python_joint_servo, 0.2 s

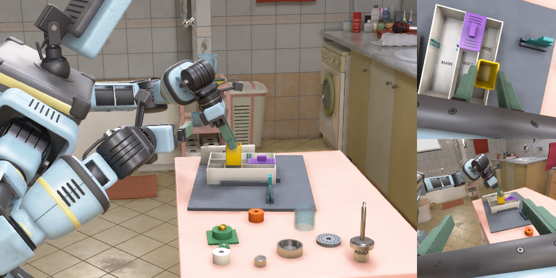R joints -6 67 59 133 -30 53 -55, 353 -285 283, 35 93 -7, 93 -35 9, 110. L joints 109 30 -65 105 -117 97 54, 573 110 126, 42 -10 -90, -22 -98 0, 32. Torso joints 369. Base. Camera 286 -1466 603, 13 95 -28, 99 -15 -2
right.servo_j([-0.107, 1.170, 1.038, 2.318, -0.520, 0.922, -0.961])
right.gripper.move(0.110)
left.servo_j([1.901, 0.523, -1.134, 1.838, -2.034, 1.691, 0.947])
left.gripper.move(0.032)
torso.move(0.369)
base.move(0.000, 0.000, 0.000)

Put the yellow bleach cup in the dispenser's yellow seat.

left.servo_j([1.900, 0.524, -1.134, 1.842, -2.033, 1.693, 0.950])
left.gripper.move(0.022)
